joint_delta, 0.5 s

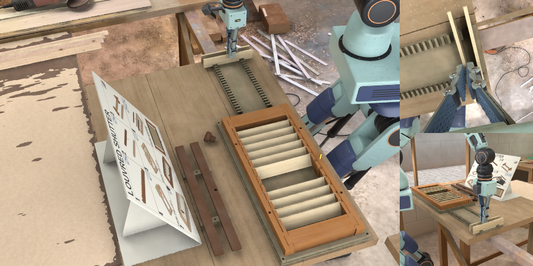R joints 2 34 -28 121 29 32 -65, 399 -181 51, 0 0 -100, 25 -97 0, 4. Torso joints 338. Camera 548 1135 1056, -2 -69 -73, -100 5 -2

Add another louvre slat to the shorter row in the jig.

R459430463507452566546496
